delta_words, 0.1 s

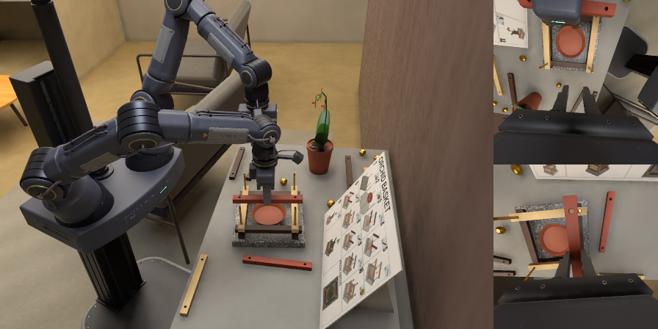R 13 771 887, 1 100 0, -8 0 -100, 19. L -4 685 1047, 0 100 0, -100 0 8, 27. Base. Camera 937, -4 59 81, 100 6 0

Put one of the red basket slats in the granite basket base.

R left 1 down 2 near 12 close 19 L right 0 B500500500
